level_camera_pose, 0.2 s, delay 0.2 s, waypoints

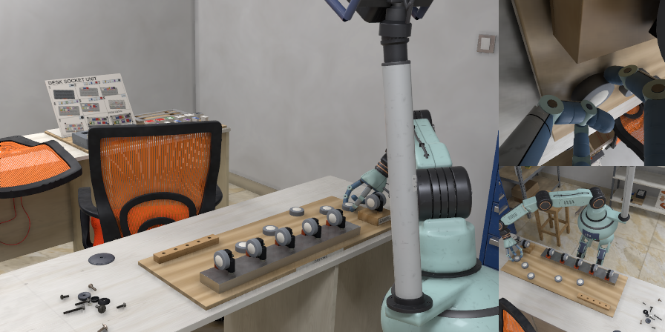R 374 731 1861, -59 80 -12, -78 -60 -17, 47, tips 0 24 112, 31 17 148, -30 17 148. Base. Camera 748, 0 30 95, 100 -2 0
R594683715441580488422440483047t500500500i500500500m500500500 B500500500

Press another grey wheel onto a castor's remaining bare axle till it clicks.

R594683715441580489422440483029t500499502i485492498m516492497 B501500500
